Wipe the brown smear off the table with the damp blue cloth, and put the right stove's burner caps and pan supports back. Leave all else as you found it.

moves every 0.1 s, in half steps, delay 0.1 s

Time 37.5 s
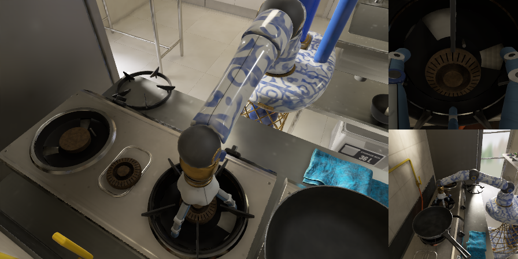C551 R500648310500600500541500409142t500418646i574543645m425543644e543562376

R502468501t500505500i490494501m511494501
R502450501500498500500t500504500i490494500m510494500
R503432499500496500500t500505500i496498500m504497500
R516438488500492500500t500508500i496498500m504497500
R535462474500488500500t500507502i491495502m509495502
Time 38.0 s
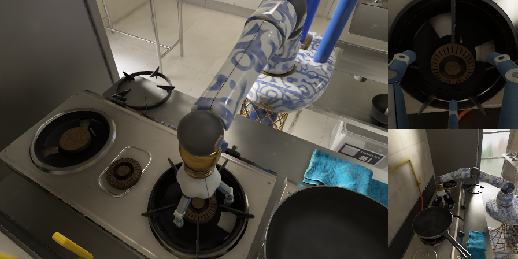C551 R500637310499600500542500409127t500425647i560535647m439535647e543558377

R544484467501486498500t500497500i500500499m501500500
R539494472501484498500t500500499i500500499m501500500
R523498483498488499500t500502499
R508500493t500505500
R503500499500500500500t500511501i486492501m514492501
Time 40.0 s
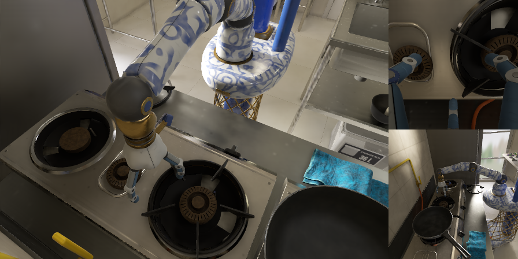C551 R466632324500600500553500415117t500434647i558533647m442533647e501560397

B502457500
B501465500
B501474500
B501485500
hold
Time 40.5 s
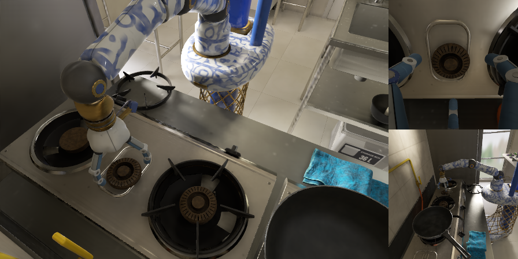C551 R449632332500600500553500415117t500434647i558533647m442533647e486560404

hold
hold
hold
hold
hold
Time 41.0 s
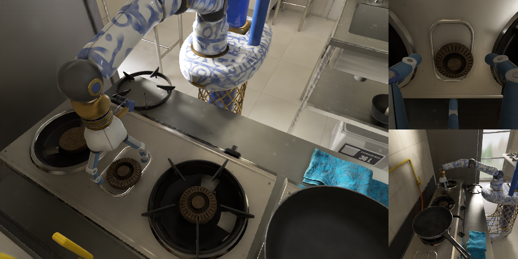C551 R448632332500600500553500415117t500434647i558533647m442533647e485560404

R501518498t500504500i499499500m501499500
R502540497t500506500i496498500m504497500
R503558495t500506500
R502562497t500503500i495498500m504498500
R501552498i497498500m503499500
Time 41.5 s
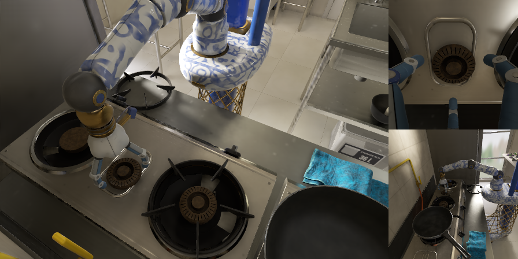C551 R448639332500600500553500415109t500439647i555532647m445531647e485563403

R501536498
R501518498t500503500i493495500m508496500
R500504500t500499500i499500500m501500500
Rt500502500i495497500m504497500
Rt500507500i492495500m507496500
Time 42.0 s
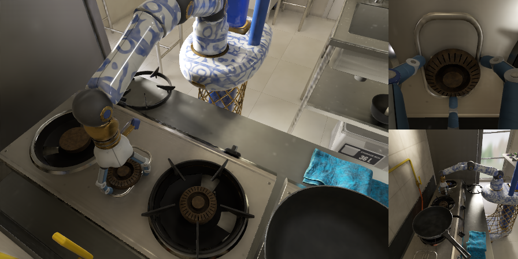C551 R449647331500600500553500415101t500440647i551529646m450529646e485566402

Rt500510500i487493500m512493500
R500502500t500519499i476486497m523487497
R500500500t500527496i466481492m533481492
Rt500528495i465480490m534481490
hold
hold
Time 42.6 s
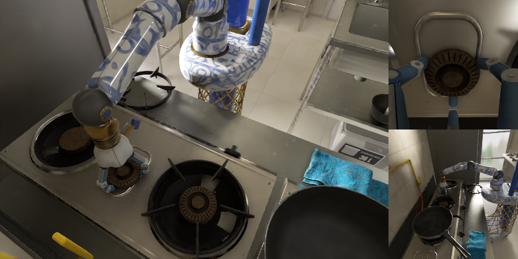C551 R449647331500600500553500415088t500446646i545526646m456526646e485566402

hold
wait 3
R499484502
R494468503
R474462517
R451466534
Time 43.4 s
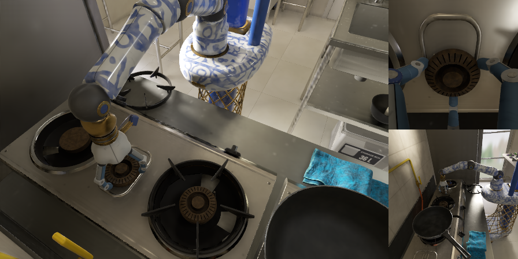C551 R448643332500600500553500415088t500446646i545526646m456526646e485564402

R431478548
R421492554
R418498555
R416498556
R416498558
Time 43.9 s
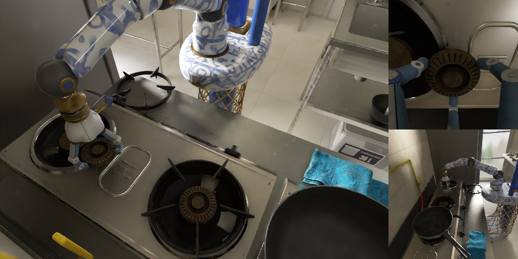C551 R426640347500600500553500415088t500446646i545526646m456526646e474560410

R417498557
R418500555
R425504552
R443510539
R466516524
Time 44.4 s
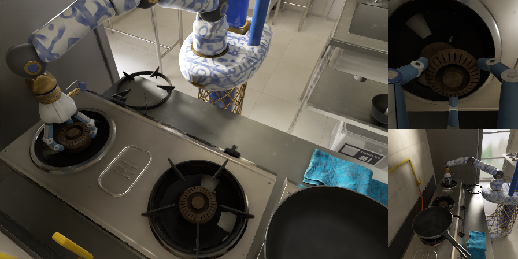C551 R407641360501600500553500415088t500446646i545526646m456526646e464562416

R485512510
R494502503
hold
hold
R501514503
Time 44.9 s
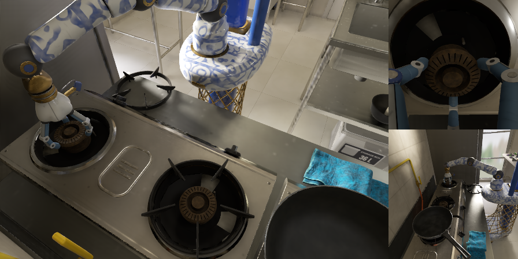C551 R403643362500600500553500415088t500446646i545526646m456526646e461564417

R499528506
R499528506
R498520503
hold
hold
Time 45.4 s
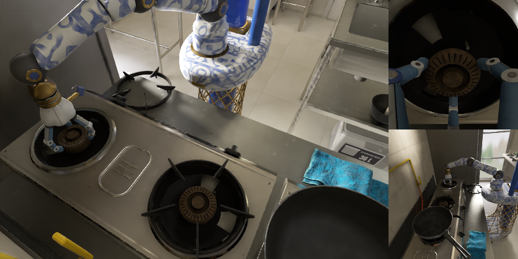C551 R403648363500600500553500415088t500446646i545526646m456526646e461565417

hold
Rt500514499i482489498m517490498
Rt500501500i500500501m500500501
Rt500499500i501500500m499500500
Rt500498500i501501500m499501500
Rt500498500i501501500m499501500
Rt500498500i502501500m498501500
R502494501t500493500i507504500m492504500
R501484503t500488500i511506500m488506500
R504464509t500487501i515508500m485508500
R510450522t500482500i516509500m484509500e521454512
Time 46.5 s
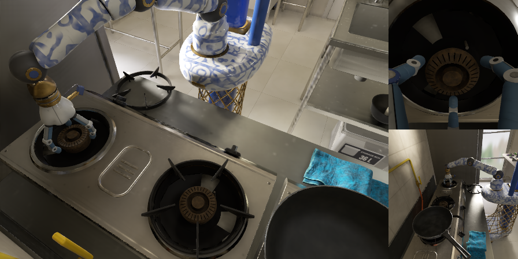C551 R403647363500600500553500415107t500437646i553531647m447531647e461564417

R523456550t500485500i514508500m486508500
R535476575t500492500
R542492593t500497500
R543498595502498501500
R544502594502496501500
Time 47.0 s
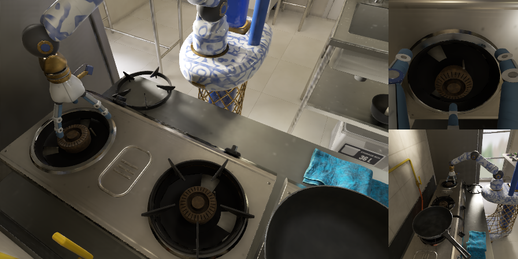C551 R410639378500600499553499415142t500418647i572541647m428541647e469545426

R545502595
R544502596501496498500
R543502595
R543502595503496499500
R544502594503496499500
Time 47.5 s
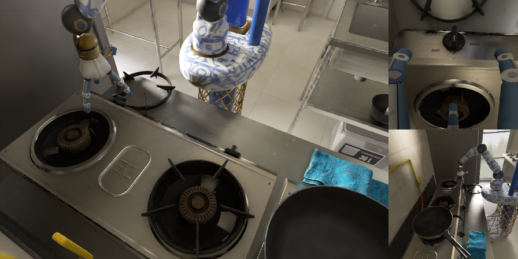C551 R423639406499600499556499417142t500418647i572541647m429541647e480527444

R544502594503496499500
R544502594
R543502595503498499500
R542506593501496498500
R542522588501496498500
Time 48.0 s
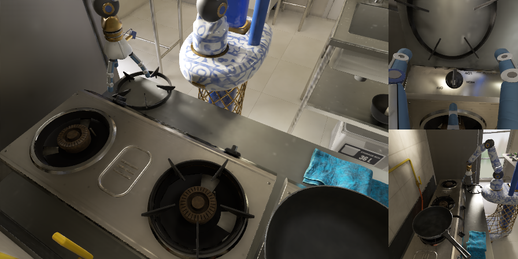C551 R434640429499600500558500419142t500418647i572541647m429541647e487520455

R537542581503496499500
R525566558
R515580534502498501500
R507574516
R502552505
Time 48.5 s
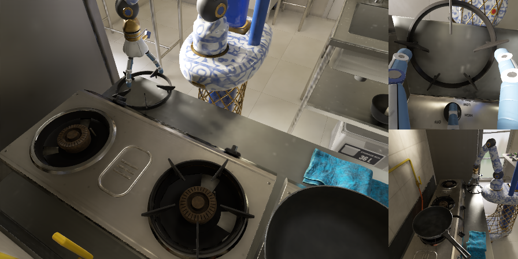C551 R443654447499600500561500421142t500418647i572541647m429541647e483521458

R500526500
R500508500500500500500
hold
hold
R496526500
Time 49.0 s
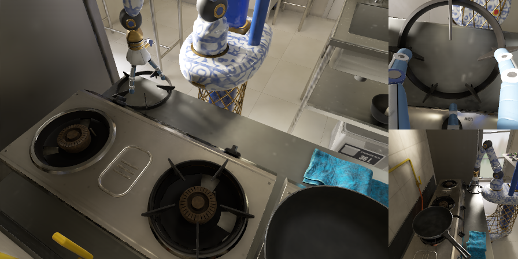C551 R443661448499600500561500421142t500418647i572541647m429541647e477524456

R493552501
R493566501501500498500
R497566501
R500552500
R500534500
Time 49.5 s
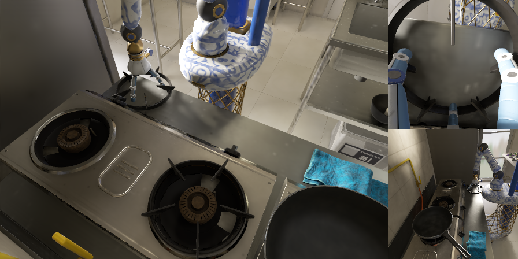C551 R442674448501600501561500421142t500418647i572541647m429541647e464533453

R502516501
Ri499499500m501499500
Rt500501500
Rm502499500
Rt500498499i501501499m499501499
Rt500491495i507504495m493504495
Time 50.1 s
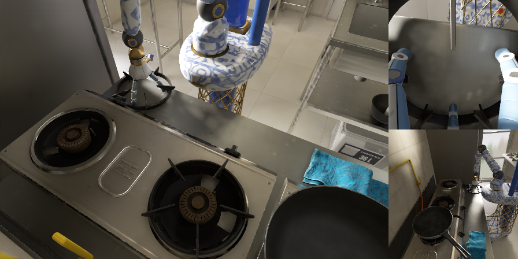C551 R442678448500600500561500421142t500417646i572542646m428542646e460536452

Rt500483489i513508490m487508490
Rt500478483i520511484m481511484
R500502500t500480483i522513481m479512482
Rt500489490i514508489m486508489
Ri507504495
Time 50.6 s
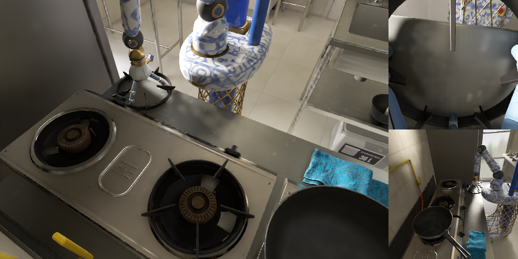C551 R442679448500600500561500421142t500395631i589552633m412551634e460536452

Rt500494495i508504494m489506492
Rt500493495i509505492m488506490
Rt500492493i511505490m487507487
R500496500t500491493i512505489m485508485
R498488503t500490492i514506487m484509482
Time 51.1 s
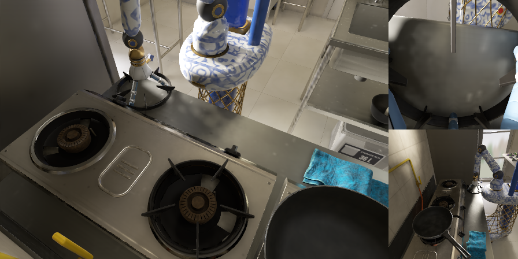C551 R442678448501600500561500421142t500396630i589553634m412551637e460536452

R497472505t500489491i515506486m483510480
R496448507t500488490i516507484m481510478e546462508
R497426505t500487489i517507482m480511476e568450509
R499408502t500486488i518508480m479511473e587442517
R499398497t500485487i519508478m478512471e595444524
